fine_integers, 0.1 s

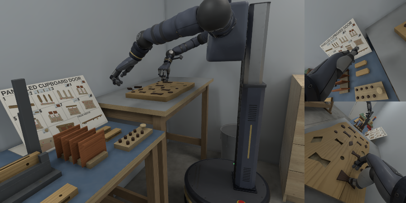R 440 -236 892, 2 9 -100, 24 97 9, 32, tips 14 23 125, 24 70 125, 7 70 125, -10 40 66, -21 39 60. L 467 385 972, 0 0 -100, -100 0 0, 0, tips 64 -96 80, 23 -81 105, 5 -84 111, -13 -78 106, -32 -69 91. Base. Camera 93 1173 1133, 30 -91 -27, -95 -30 -5
43984,-23571,89183,3866,31041,1469,3235,1440,2279,12503,2364,7018,12500,673,7009,12512,-993,4031,6616,-2132,3894,5966,46721,38525,97153,-22184,22213,17,0,6417,-9604,7968,2325,-8065,10482,451,-8416,11084,-1341,-7800,10594,-3150,-6855,9109,0,0,0

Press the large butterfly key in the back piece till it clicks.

45768,-26870,90272,4000,30966,1546,3444,1440,2179,12503,2361,7037,12498,670,7028,12509,-998,4055,6581,-2105,3888,5972,46657,38490,97266,-22176,22206,14,0,6364,-9650,7920,2327,-8052,10478,448,-8421,11078,-1340,-7787,10590,-3160,-6920,9172,3,0,-5
